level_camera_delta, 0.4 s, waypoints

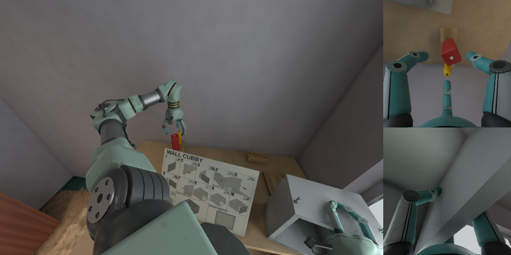R 459 448 182, 37 0 93, 0 -100 0, 7, tips 0 -18 145, 3 6 145, -5 7 143. L -89 441 578, 0 100 0, -92 0 -39, 80, tips 0 48 147, 41 -24 147, -42 -24 147. Base. Head 57 36. Camera 1506, 0 59 81, 100 0 0

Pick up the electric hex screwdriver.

R500500500500500500544t500540468i460473442m538474449 L497516499500506500485t500496499i495504499m506503500 E499500
